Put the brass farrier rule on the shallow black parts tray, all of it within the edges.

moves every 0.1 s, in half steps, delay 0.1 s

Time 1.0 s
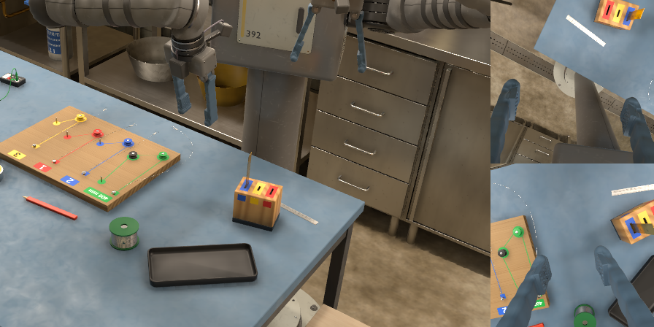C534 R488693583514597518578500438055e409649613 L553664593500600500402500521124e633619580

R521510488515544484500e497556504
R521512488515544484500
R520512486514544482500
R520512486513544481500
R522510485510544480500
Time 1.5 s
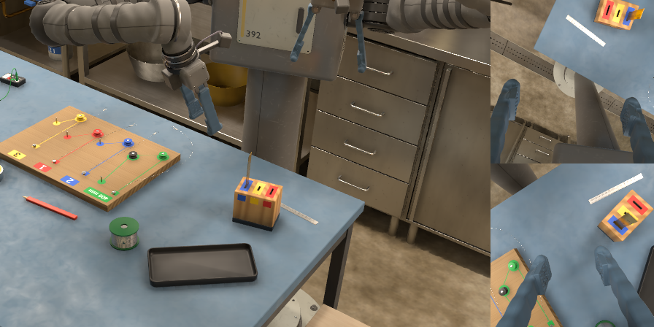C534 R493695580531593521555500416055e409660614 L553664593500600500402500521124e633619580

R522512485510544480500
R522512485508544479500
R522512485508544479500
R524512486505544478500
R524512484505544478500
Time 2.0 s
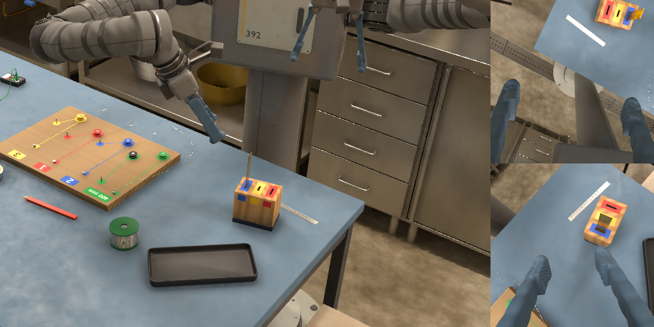C534 R497698577550585514526500403055e406672618 L553664593500600500402500521124e633619580

R524514484502544477500e492572539
R524514484500544478500e496572542
R524514484500544478500
R524514484499544479500
R524516484496544478500
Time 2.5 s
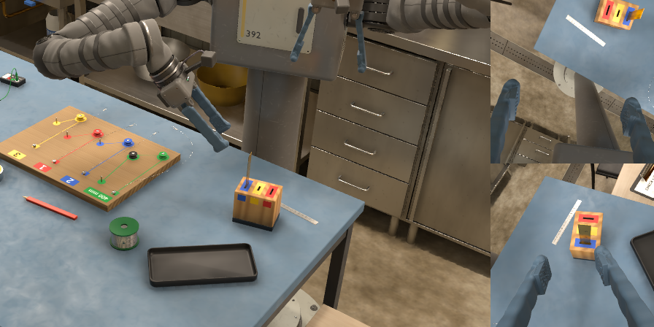C534 R502700574565576496494500400055e405686626 L553664593500600500402500521124e633619580

R524516484496544478500
R518512487496536482500
R512508492497522488500
hold
hold
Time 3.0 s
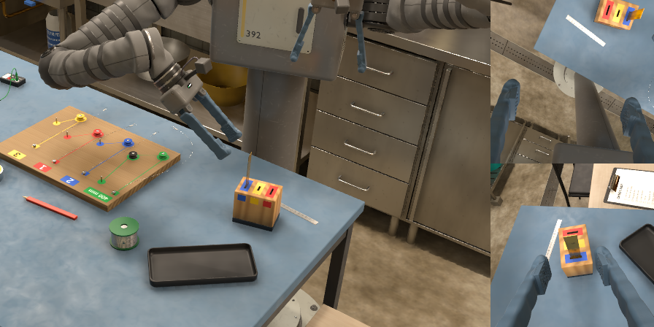C534 R506703571570567477469500405055e405698635 L553664593500600500402500521124e633619580

hold
R504506498
R530532492
R558560483
R568568481
R557556484
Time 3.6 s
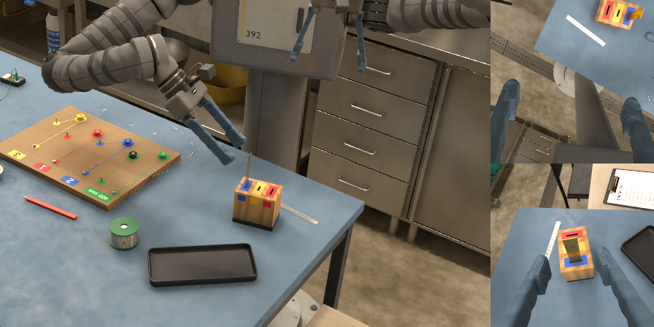C534 R510707570571567477469500405055e408701634 L553664593500600500402500521124e633619580

R533534491
hold
hold
R502502499500500500460
R502500499500500500460
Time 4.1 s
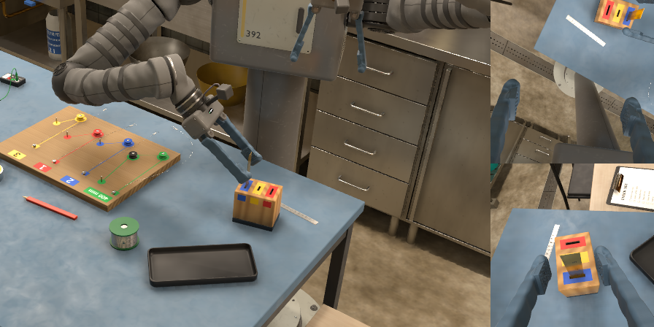C534 R517715568571567477469500405055e413705632 L553664593500600500402500521124e633619580

R500500500500500500460
hold
R500500500500500500463
R500500500
hold
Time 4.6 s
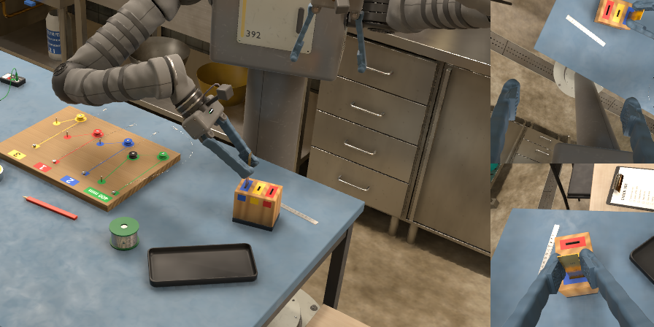C534 R517715568571567477469500405019e413705632 L553664593500600500402500521124e633619580

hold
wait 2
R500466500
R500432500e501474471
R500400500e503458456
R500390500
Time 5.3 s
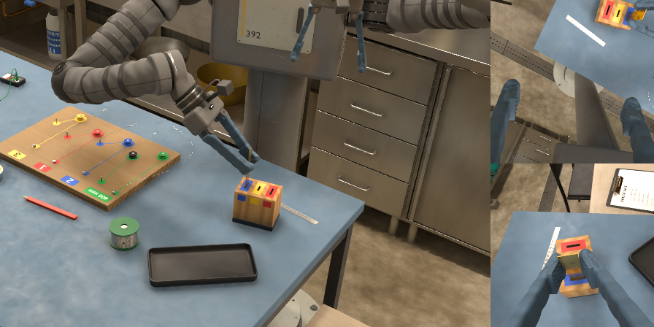C534 R517711568571567477469500405018e413703630 L553664593500600500402500521124e633619580

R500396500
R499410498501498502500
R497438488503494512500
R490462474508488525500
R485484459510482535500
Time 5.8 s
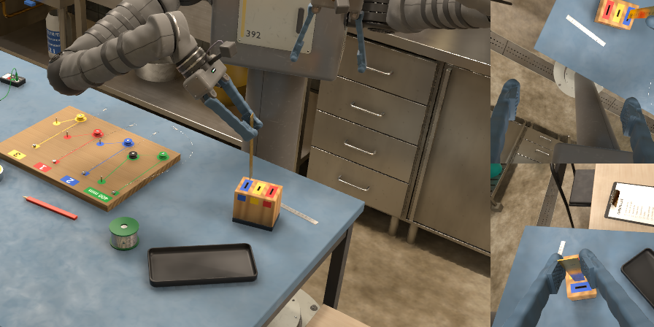C534 R517691567569568478470500405018e414692620 L553664593500600500402500521124e633619580

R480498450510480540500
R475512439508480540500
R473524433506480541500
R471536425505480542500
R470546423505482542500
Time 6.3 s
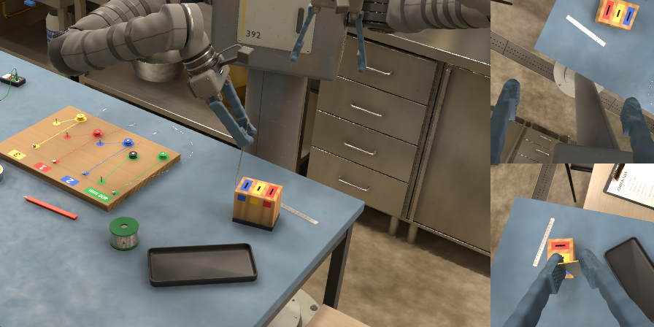C534 R513691557551586492484500401018e419672607 L553664593500600500402500521124e633619580

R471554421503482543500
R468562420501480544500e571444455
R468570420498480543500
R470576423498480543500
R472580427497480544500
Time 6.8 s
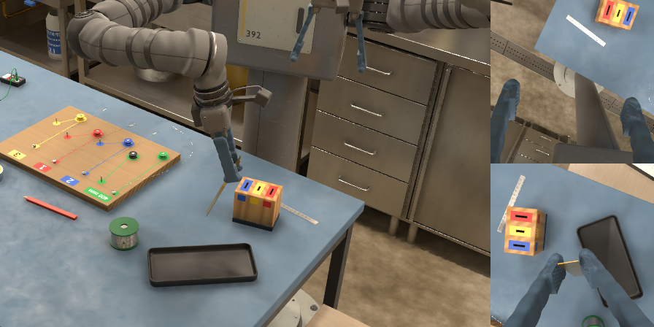C534 R507702540524597500498501400018e433658597 L553664593500600500402500521124e633619580

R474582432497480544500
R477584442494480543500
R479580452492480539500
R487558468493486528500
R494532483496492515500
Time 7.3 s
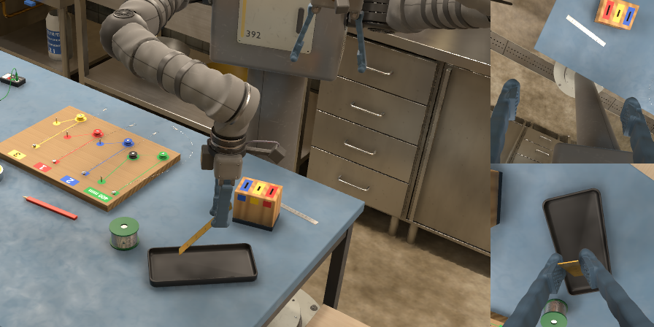C534 R502719527494600500512501401018e451654590 L553664593500600500402500521124e633619580

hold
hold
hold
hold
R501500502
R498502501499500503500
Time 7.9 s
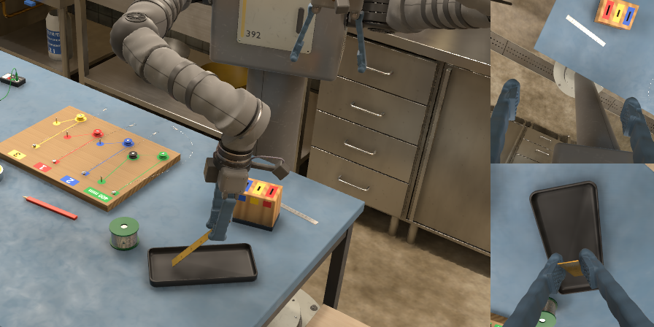C534 R501723525487599498516500401018e455655589 L553664593500600500402500521124e633619580

R488514499499500507500
R480526494497500512500
R487538495
R501544497499500507500
R516544501
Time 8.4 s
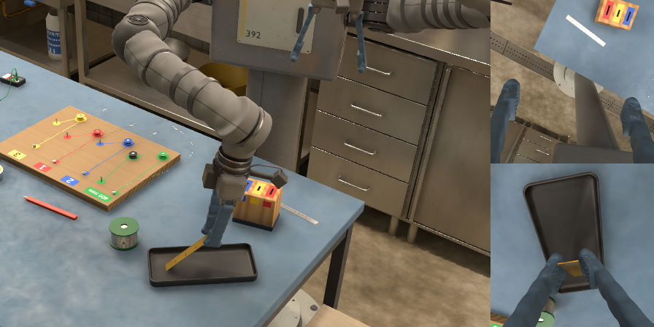C534 R499728524482598497516500401018e455656589 L553664593500600500402500521124e633619580

R522546505
R522548505
R522548505e516538501
R519550502
R514548502
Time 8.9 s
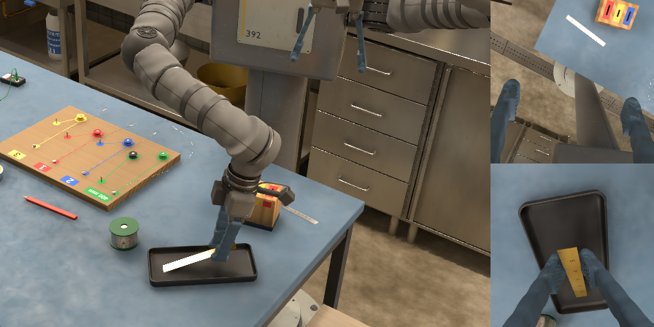C534 R503737525481598497516500401018e460661589 L553664593500600500402500521124e633619580

R510538502
R505526502
R503514501
hold
hold
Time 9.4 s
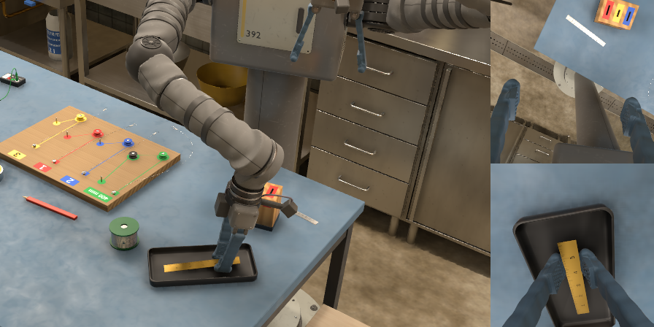C534 R504743525481598497516500401018e462667589 L553664593500600500402500521124e633619580

R500502500500500500513
hold
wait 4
R500500500
R501480502
R503452501500500500524
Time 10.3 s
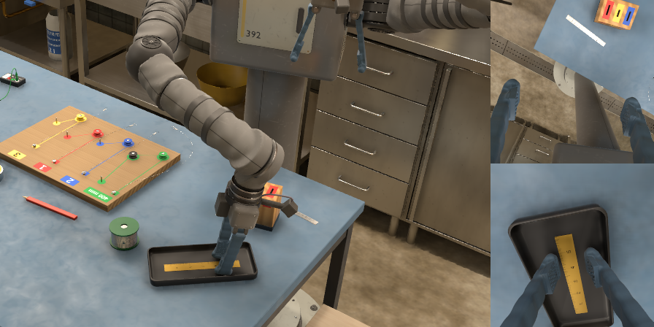C534 R505743525481598497516500401031e462666589 L553664593500600500402500521124e633619580

R505416502
R507388501500500500540
R510374502500500500539
R510374502
R507410501e506448499
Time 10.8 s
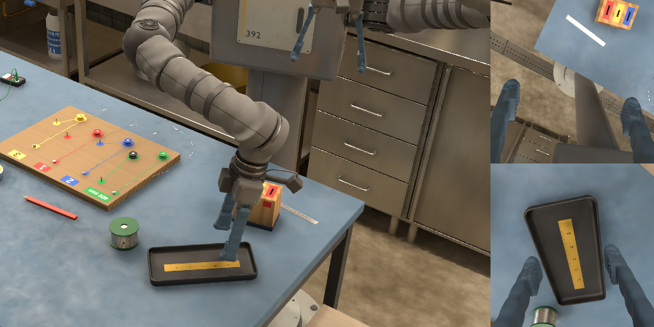C534 R506727525481598496516499401080e461656588 L553664593500600500402500521124e633619580

R504450500
hold
R500496500
hold
hold
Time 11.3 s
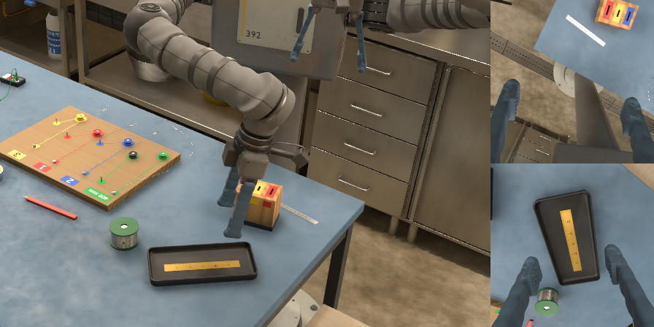C534 R507715526481598497516500401080e461649588 L553664593500600500402500521124e633619580

hold
hold
hold
hold
hold
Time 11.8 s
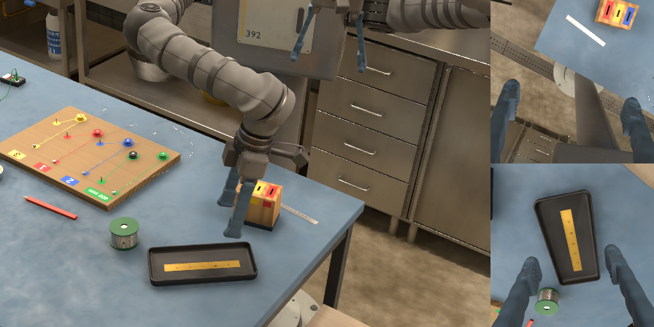C534 R507715526481598497516500401080e461649588 L553664593500600500402500521124e633619580

hold
hold
hold
hold
hold
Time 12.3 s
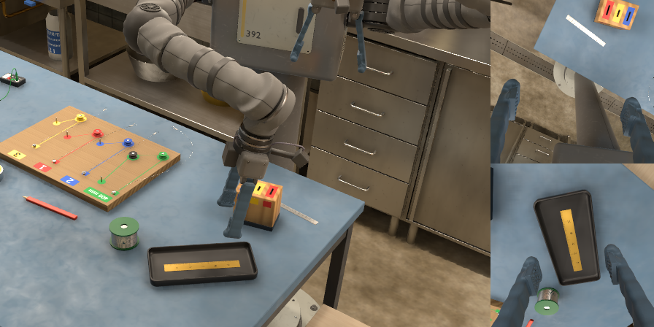C534 R507715526481598497516500401080e461649588 L553664593500600500402500521124e633619580

done
